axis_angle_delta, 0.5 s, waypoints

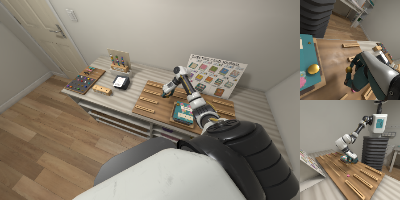R 434 -361 89, 2 -1 -100, 7 100 -1, 9, tips 18 29 107, 18 63 108, 7 44 63, -10 42 56, -22 42 51. Base. Head -25 55. Camera 58 -36 733, 52 -24 -82, -42 -91 0

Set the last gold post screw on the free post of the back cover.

position: -0.3 0.3 0.3; gripper: 0.0; thumb: 0.0 0.8 -0.4; index: 0.1 -1.0 -0.4; middle: 0.0 0.0 0.0; ring: 0.0 0.0 0.0; little: 0.1 -0.1 0.1
base: -4.9 4.1 0.1
